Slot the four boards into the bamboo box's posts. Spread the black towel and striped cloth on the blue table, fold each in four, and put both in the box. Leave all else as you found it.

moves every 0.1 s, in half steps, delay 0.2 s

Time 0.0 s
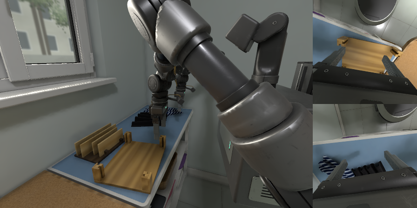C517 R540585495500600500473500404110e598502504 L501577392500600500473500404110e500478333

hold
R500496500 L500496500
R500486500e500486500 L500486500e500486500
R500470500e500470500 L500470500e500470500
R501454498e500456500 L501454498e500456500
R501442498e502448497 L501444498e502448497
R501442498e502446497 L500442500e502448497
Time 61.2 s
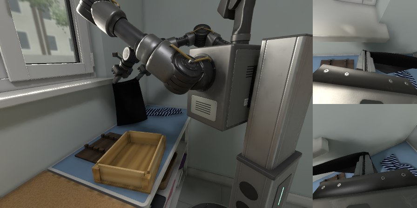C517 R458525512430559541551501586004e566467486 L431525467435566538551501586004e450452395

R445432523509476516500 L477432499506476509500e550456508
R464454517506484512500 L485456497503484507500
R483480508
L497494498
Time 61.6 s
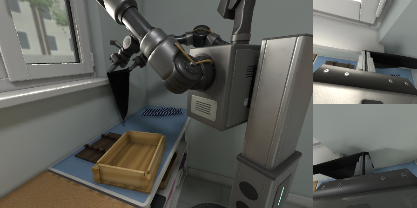C517 R448513516421551534539500592004e565469486 L428514467428562531539500592004e459443396

hold
R503502502
hold
hold
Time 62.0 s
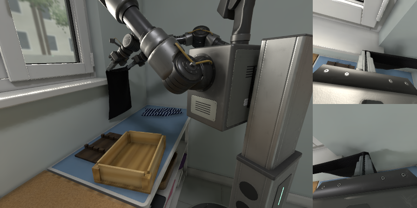C517 R447512516420549533538500593004e565469487 L427513467427562530538500593004e460443396

R503520502498500496500 L501518498498500499500
R504544501497500493500 L504542498498500496500
R511572498495502489500 L511568495495500489500
R519588496495502487500e498532520 L517586492493500485500
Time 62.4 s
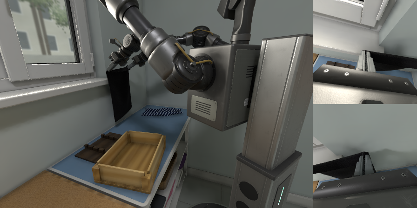C517 R448515516420551532537500593004e565470487 L427516467428562530538500593004e459444397

R538596487492502483500e510528528 L537594484491500482500
R558594479492500480500 L559596475490500479500
R574590473490500479500 L575592469490500476500e495520525
R581586471489500478500 L583588465489500473500e496520527
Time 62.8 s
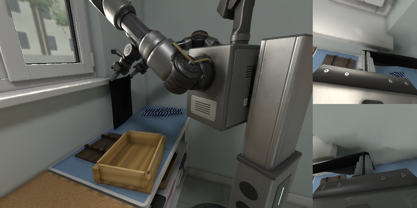C517 R453532513426560531538500593004e566475492 L433532464435571527538500593004e456449402

R582588469490502476500 L584590463488500472500e495522528
R579590470490502476500 L584590463488500472500
R580592468491500474500 L583592465488500472500
R582590469490500476500 L583590465488500472500
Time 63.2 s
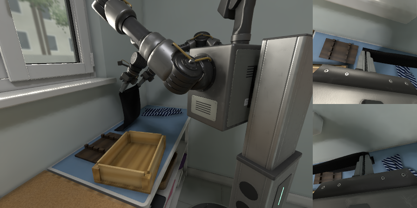C517 R468548507435571527538500593004e571475497 L449549458448582522538499593004e455453407

R582588469490500476500 L585590464488500472500
R582588469490502476500 L587590462488500472500
R583588467490500476500e504518512 L587590462488502472500e495550545
R583588467490500476500 L584588463488502472500e485570543
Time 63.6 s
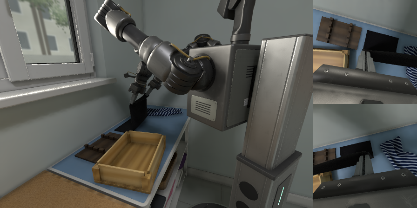C517 R485567500448583521538500593004e573479501 L466567451465592515537500593004e453462415

R582588469491500474500 L584588463489500473500e479584541
R582588469491502474500 L585588461489500473500
R582588469491502474500 L584586463488500472500
R583586467491502477500 L587586462488502472500
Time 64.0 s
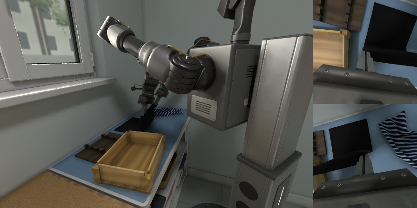C517 R498581495460590516538500593004e573483503 L480582445479597509538499593004e451475423

R585586469491500477500 L587584462488500472500
R585586469491500477500 L587584462489500473500
R580580468491500477500 L583578465490500479500
R576572470492500480500 L577572466494502484500
